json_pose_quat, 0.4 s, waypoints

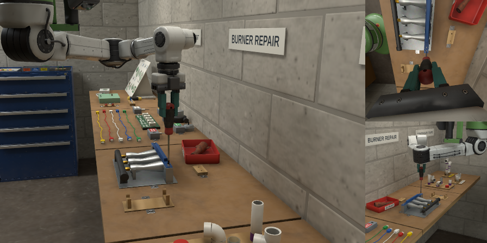R 721 -16 237, 0 0 -100, 97 23 0, 31. Base. Camera 476 -1125 481, 25 94 -23, 97 -25 1
{"arm": {"position": [0.721, -0.016, 0.237], "rotation": [0.001, -0.619, -0.786, -0.001], "gripper": 0.031}, "base": [0.000, 0.000, 0.000]}

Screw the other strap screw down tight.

{"arm": {"position": [0.722, -0.016, 0.238], "rotation": [0.000, -0.177, -0.984, 0.001], "gripper": 0.000}}
